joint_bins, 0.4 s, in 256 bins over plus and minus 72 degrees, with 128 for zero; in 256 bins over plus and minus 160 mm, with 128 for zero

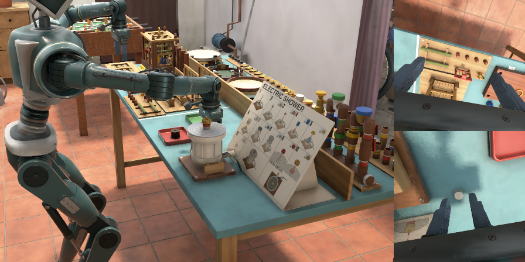R joints 85 36 -101 73 -90 75 -141, 553 -236 44, 0 0 -100, 2 100 0, 32. L joints 110 70 -91 121 -75 101 -127, 360 294 253, 0 0 -100, 0 100 0, 110. Torso joints 382. Base. Camera -124 -1718 791, 35 84 -41, 92 -39 0

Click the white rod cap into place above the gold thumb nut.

124 126 127 124 126 124 127 0 128 128 128 128 128 128 128 255 128 128 128 128
